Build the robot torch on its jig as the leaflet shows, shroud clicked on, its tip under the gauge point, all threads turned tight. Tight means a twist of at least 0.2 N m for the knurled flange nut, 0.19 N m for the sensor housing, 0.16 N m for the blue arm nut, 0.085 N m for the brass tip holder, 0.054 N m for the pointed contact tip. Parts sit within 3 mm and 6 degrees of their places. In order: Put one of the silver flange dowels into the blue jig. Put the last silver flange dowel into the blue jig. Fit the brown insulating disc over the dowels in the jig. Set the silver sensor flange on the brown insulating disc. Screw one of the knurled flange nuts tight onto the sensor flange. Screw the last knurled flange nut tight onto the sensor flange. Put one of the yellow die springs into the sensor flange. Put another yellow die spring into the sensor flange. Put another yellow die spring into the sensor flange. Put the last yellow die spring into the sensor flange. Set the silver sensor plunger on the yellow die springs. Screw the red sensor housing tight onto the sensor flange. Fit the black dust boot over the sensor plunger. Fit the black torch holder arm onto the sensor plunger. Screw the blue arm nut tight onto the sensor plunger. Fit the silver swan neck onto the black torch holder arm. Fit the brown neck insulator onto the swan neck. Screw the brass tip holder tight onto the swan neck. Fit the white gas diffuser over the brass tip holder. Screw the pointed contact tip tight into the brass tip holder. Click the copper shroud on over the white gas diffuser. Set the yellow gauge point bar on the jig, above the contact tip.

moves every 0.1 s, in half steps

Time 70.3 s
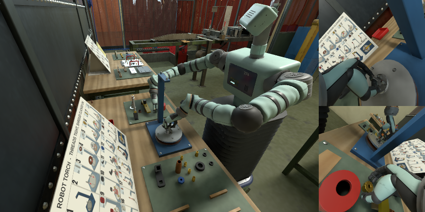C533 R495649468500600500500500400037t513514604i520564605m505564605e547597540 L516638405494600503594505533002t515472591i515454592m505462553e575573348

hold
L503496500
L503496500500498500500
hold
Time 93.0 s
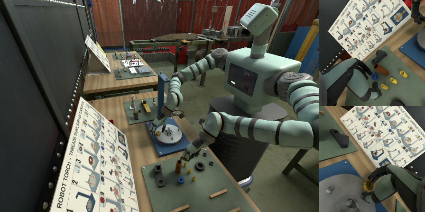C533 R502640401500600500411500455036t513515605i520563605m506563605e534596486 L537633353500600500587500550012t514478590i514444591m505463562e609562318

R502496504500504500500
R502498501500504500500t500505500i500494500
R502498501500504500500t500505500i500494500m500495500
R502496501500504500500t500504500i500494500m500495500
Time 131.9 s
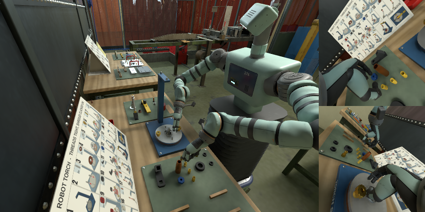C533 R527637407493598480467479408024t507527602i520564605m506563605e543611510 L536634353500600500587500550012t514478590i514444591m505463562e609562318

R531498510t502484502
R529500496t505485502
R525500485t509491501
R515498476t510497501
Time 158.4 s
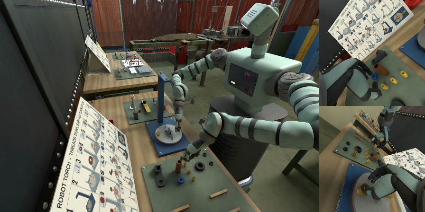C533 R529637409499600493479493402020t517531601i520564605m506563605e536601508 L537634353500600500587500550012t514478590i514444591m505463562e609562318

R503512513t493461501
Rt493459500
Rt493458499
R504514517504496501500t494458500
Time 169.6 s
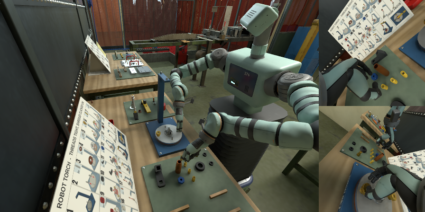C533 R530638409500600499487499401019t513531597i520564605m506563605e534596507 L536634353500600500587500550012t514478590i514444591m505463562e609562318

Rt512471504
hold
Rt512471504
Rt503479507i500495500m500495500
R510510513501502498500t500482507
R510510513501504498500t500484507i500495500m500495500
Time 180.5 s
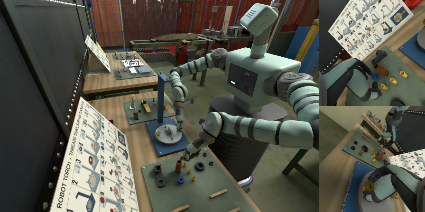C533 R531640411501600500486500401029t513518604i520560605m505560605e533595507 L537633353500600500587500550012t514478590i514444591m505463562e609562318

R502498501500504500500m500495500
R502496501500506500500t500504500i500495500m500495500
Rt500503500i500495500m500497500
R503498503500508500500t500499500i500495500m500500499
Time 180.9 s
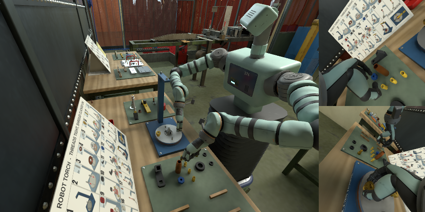C533 R531640410501600500483500401021t513522604i520555605m505556606e533595507 L537633353500600500587500550012t514478590i514444591m505463562e609562318

R503498503500526500500t500499500i500499500m500498499
R500496503500542500500t501511497i499496498m500493497
R500496503500550500500t502523492i498490496m499487495
R500498503502552501500t503526491i498488496m499486495
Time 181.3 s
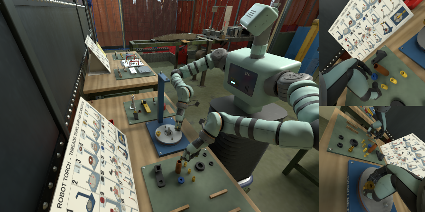C533 R531640411501600500452501412017t513524604i520553605m505555605e534598506 L537633353500600500587500550012t514478590i514444591m505463562e609562318

R500498503502552501500i498488496m499486495
R500496503500552500500t502518494i499490497m500489496
R500496503500552500500t501518494
R502498504502552501500
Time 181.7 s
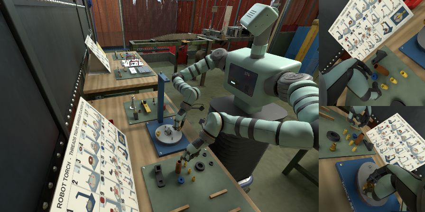C533 R531640410501600500425501434017t513525604i520553605m506555605e536602500 L537634353500600500587500550012t514478590i514444591m505463562e609562318

R502498504502552501500
R502498504500552500500t501520493m499488495
R502496504500552500500t502523491i497488496m499486494
R502496504502548501500t502525489i497487495m499485493
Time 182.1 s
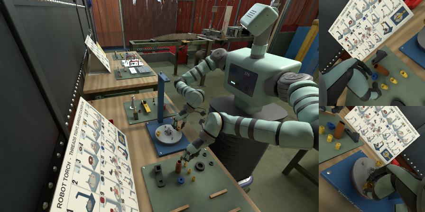C533 R531640410501600500404501473017t513525604i520553605m506555605e540607491 L537634353500600500587500550012t514478590i514444591m505463562e609562318

R503498505502530501500t502527489i497486495m498484493
Re500498490
R503496505t502526489
hold
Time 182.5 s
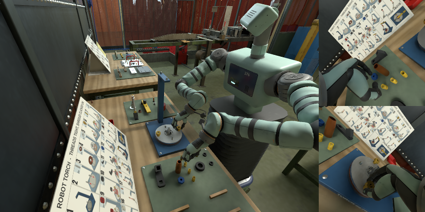C533 R531640410500600500402500482016t513525604i520554605m504555605e541609488 L537634353500600500587500550012t514478590i514444591m505463562e609562318

R502496504500500500500
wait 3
R502496504500500500500
Rt500526489m501485493
hold
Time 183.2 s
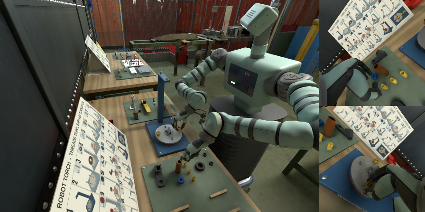C533 R531640410500600500402500482016t513525604i519553605m505555605e542609487 L537634353500600500587500550012t514478590i514444591m505463562e609562318

hold
R502496504500500500500
hold
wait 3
R502496504500496497500t499515495i499492498m500491497
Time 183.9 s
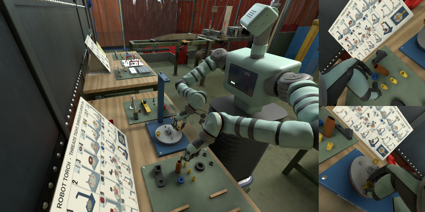C533 R531640410500600500402500482016t513525604i520553605m505555605e542609487 L537634353500600500587500550012t514478590i514444591m505463562e609562318

R503498505500492497500t500501500i500499500m500499500
R503498505500488497500t500499500i500501500m500501500
R503498505501480498500t500499500i500501500m500501500
R503498505500450500500t500499499i499501499m500501499
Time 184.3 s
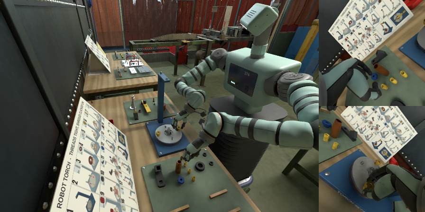C533 R531640410500600501405501469021t514523604i520556606m506557606e540608490 L537634353500600500587500550012t514478590i514444591m505463562e609562318

R502498504498414499500t499498500i499502500m500502500
R503498503500398497500t499494500i499505500m500505500
R503496503498396499500i500505500m500506500
R502496501497394497500t500496500m500503499
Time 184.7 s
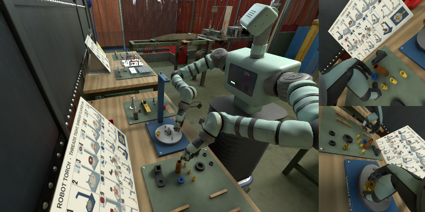C533 R531640411500600502443502418030t513519604i519560606m506562606e535599503 L537633353500600500587500550012t514478590i514444591m505463562e609562318

R500494500496400499500t500499500i501501500m500500499
R498492499496440499500m500498500
R500492500496480499500
hold
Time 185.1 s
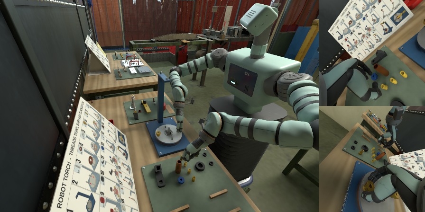C533 R531640411500600500486500401031t513517604i520562606m506561605e532593507 L537634353500600500587500550012t514478590i514444591m505463562e609562318

hold
Rt500502500i500497500m500497500
R500498503500502500500t500504500i500494500m500495500
R500498503500504500500t500504500m500495500
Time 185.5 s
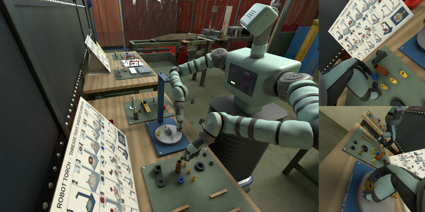C533 R531640411500600500485500401025t513520604i520558606m505558605e532594507 L537633353500600500587500550012t514478590i514444591m505463562e609562318

R502498501500506500500t500504500i500494500m500495500
R502498501500506500500t500504500i500494500m500499500
R502498501500508500500i500494500
R502496501500524500500t500504499i499497499m500496499
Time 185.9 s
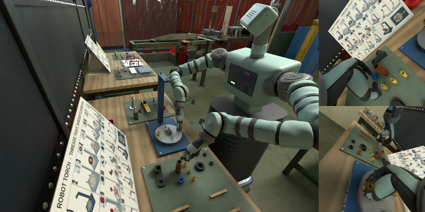C533 R531640411501600500478500402020t513522605i521553606m506557606e532594507 L537633353500600500587500550012t514478590i514444591m505463562e609562318

R503496503500542500500t501515495i498492497m499490496
R503498503500550500500t502521493i498489496m499487495
R502496501500552500500t503521493i498488496
R502496501500552500500t503523491i498487495m500486494
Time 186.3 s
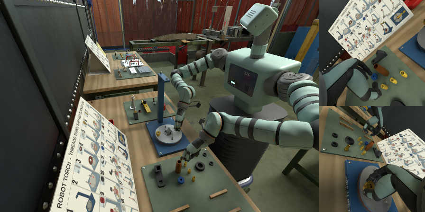C533 R531640410501600500448501415017t513524604i520553605m505556605e534598505 L537634353500600500587500550012t514478590i514444591m505463562e609562318

R503496503502552501500t503525490m500486494
R503496503502552501500t504527488i497486494m499484493
R503496503500552500500m499484493
R502496504500552500500t503526489
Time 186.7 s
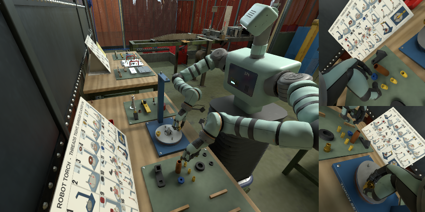C533 R531640410501600500416501446016t514525604i520553605m505556605e536602498 L537634353500600500587500550012t514478590i514444591m505463562e609562318

R502496504502552501500i498485494
R503496503502552501500e514516455
R503496503502548501500
R503496503502530501500
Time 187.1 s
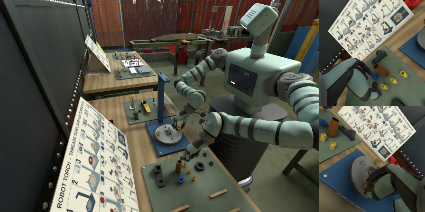C533 R531640410500600500402500480016t514525604i521553605m505555605e540607489 L537634353500600500587500550012t514478590i514444591m505463562e609562318

hold
hold
R503496505501496498500t500520492i498489496m499488495
R505496504501494498500t500507498i499496499m500496499
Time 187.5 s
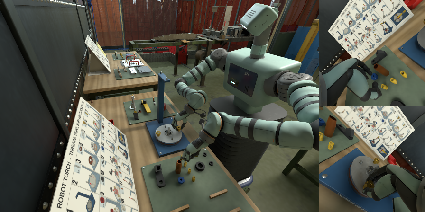C533 R531640410500600500402500481016t515525604i521553605m505555605e540607488 L537634353500600500587500550012t514478590i514444591m505463562e609562318

R503496503500490500500t500499500i500501500m500501500
R503496503498482499500t500499500i500501500
R502496504498450499500t500498500i500501500m500502500
R503498503500414500500t499498500i500502500m500502500
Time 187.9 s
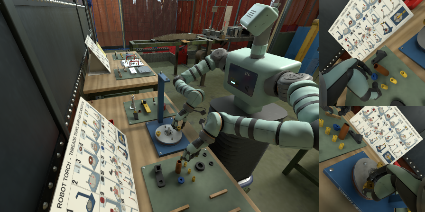C533 R531640410501600500411501454021t515523604i521556606m505558606e538605493 L537633353500600500587500550012t514478590i514444591m505463562e609562318

R503498503500398500500t499494500i500506500m500505500
R502496504498396499500i499506499
R500494503497396497500t499496501i499504500
R499494502497404497500m500500499
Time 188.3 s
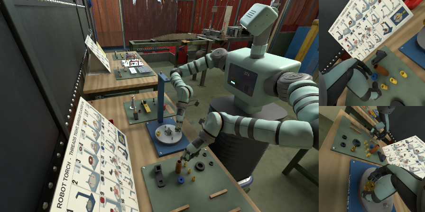C533 R531640411500600501470501405031t514518604i520562605m505562606e533596506 L537633353500600500587500550012t514478590i514444591m505463562e609562318

R497494500496440499500t499499500
Rt499500500m500499500
R502496501498496499500
hold
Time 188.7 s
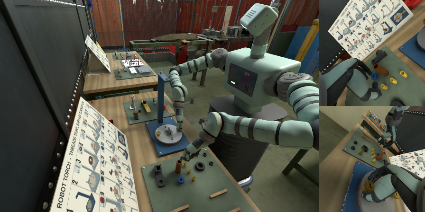C533 R531640411501600500487500401031t513518605i520562606m505561605e532592507 L537633353500600500587500550012t514478590i514444591m505463562e609562318

hold
R502498501500502500500t500503500i500496500m500497500
R502498501500504500500t500505500i500494500m500495500
R502496501500504500500i500494500m500495500
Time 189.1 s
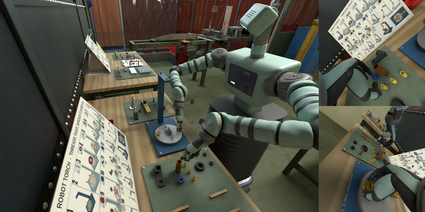C533 R531640411501600500486500401026t513520605i520559606m505559605e532592507 L537633353500600500587500550012t514478590i514444591m505463562e609562318

R502496501500504500500t500505500i500494500m500495500
R502496501500504500500t499500500i500494500m500495500
R503498503500508500500t500499500i500494500m500499500
R503498503502526501500t501511497i499494498m500495498
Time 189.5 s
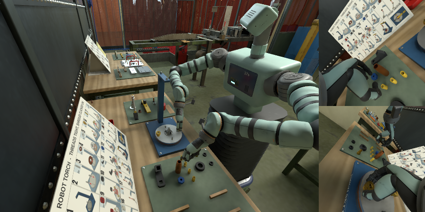C533 R531640411501600500479500402021t513521605i521553606m505556606e532593507 L537634353500600500587500550012t514478590i514444591m505463562e609562318

R502498501502544501500t502524492i498490496m500490495
R502498504500550500500t503531487i497485493m499485492
R502496504500552500500t503526490i498488495m499487494
R500496503500552500500t502519493i498489496m499488495
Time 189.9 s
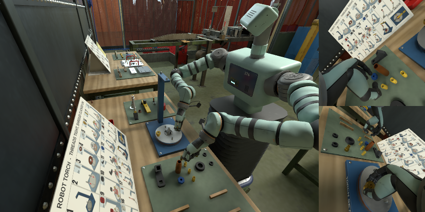C533 R531640410501600500448501415016t513525604i520552605m505555605e533597505 L537633353500600500587500550012t514478590i514444591m505463562e609562318

R500496503502552501500t503522491i498488495m500487494
R500496503502552501500t502521492i498489496m500488495
R500496503502552501500t502522491i498488495m500487494
R502496504500552500500t502521492i497489496m499487495
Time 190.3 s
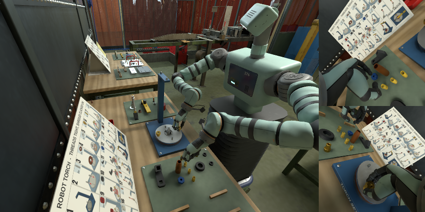C533 R531640410501600500416501446016t513525604i521552605m506555605e535601498 L537634353500600500587500550012t514478590i514444591m505463562e609562318

R502496504500552500500t502519493m499488495
R502496504502552501500
R502496504502548501500t502522491i498487495m500487494e513514459
R503496505500530500500t501525490i498486495m500485494
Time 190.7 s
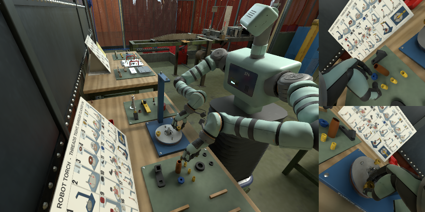C533 R531640410501600500402501480016t514525604i520553605m505555605e539605489 L537634353500600500587500550012t514478590i514444591m505463562e609562318

Rt501526488i498485494m499485493
hold
Rt502526489
R502496504500500500500
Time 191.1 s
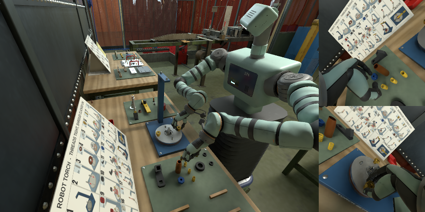C533 R531640410501600500402501482015t513526604i521553605m504555605e539606488 L537634353500600500587500550012t514478590i514444591m505463562e609562318

hold
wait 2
R503496505500496500500t501522491i497488495m500487494
R502496507500492500500t500510497i499495498m501494498
R502496507501490498500t500499500i501500500m500501500
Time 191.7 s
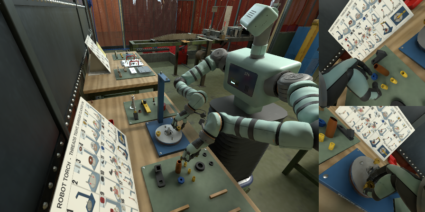C533 R531640410500600500402500480016t513526604i520553605m504555605e539605488 L537634353500600500587500550012t514478590i514444591m505463562e609562318

R503496505500482500500t500499500i501501500
R502496504500450500500t499498500i500501500m499501500
R502498504500414497500t499498500i499501500m500502500
R502498504498398499500t499495500i499504500m500504500
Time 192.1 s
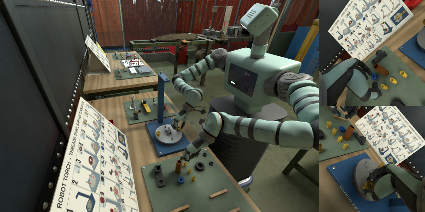C533 R531640410501600501411501454021t514523604i521556605m504557605e536601497 L537633353500600500587500550012t514478590i514444591m505463562e609562318

R503496503497394500500t499494500i499505500m501505500
R502494501498394499500t499496500i499505500m501504500
R500494500497402497500i500502500m501501500
R499494502496440499500m501499500
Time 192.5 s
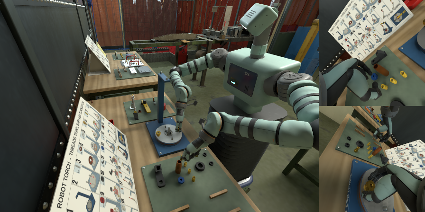C533 R531640411500600502478502403031t513518604i520561605m505562605e532592506 L537633353500600500587500550012t514478590i514444591m505463562e609562318

R499494502496478499500
hold
hold
R504496501500502500500t500502501i500497500m500497500
